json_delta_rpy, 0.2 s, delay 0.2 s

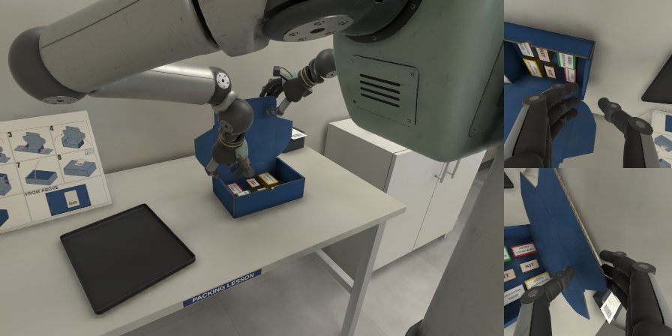R 631 -83 282, 69 35 -63, 72 -36 59, 37, tips 0 -28 145, 23 26 147, 0 26 147, -23 27 146. L 493 138 158, 50 -11 -86, -4 99 -15, 30, tips 0 25 145, 23 -23 146, 0 -23 147, -23 -23 147. Base. Camera -190 439 577, 76 -43 -48, -48 -88 2

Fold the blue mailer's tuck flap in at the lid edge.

{"left": {"position": {"x": 21.1, "y": -6.9, "z": -27.6}, "rotation": {"roll": 1.2, "pitch": -3.6, "yaw": -0.1}, "grip": 0.18, "thumb": {"thumb_x": 0.0, "thumb_y": -2.1, "thumb_z": -1.0}, "index": {"index_x": 0.0, "index_y": 1.4, "index_z": -0.5}, "middle": {"middle_x": 0.0, "middle_y": 1.1, "middle_z": -0.5}, "ring": {"ring_x": 0.0, "ring_y": 1.1, "ring_z": -0.5}}}
